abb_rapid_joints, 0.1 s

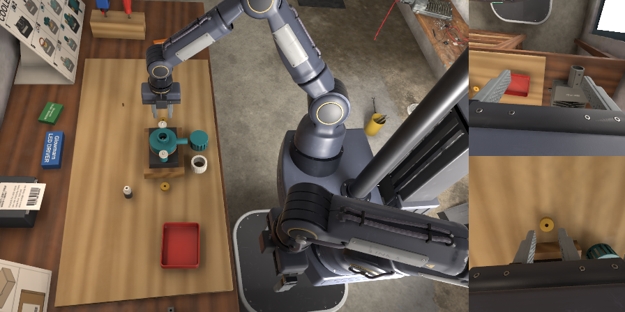R joints 16 40 4 87 -28 51 -86, 514 -325 70, 0 1 -100, -100 0 0, 34. L joints -27 -9 -8 115 -21 81 23, 296 216 299, 0 0 -100, 0 100 0, 110. Torso joints 515. Base. Camera 491 411 1013, -17 -51 -84, -99 12 12
T_ROB_R: MoveAbsJ [15.9,40.1,3.8,87.4,-28.2,51.5,-85.7], vmax, fine, tool0;
T_ROB_R: g_MoveTo 34.1;
T_ROB_L: MoveAbsJ [-26.9,-9.2,-8.2,115.3,-20.5,81.2,23.3], vmax, fine, tool0;
T_ROB_L: g_MoveTo 110.0;
Set_torso [514.7];
Set_base [0.0,0.0,0.0];

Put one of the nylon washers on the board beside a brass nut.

T_ROB_R: MoveAbsJ [12.4,35.9,4.9,87.3,-27.1,57.0,-83.8], vmax, fine, tool0;
T_ROB_R: g_MoveTo 37.1;
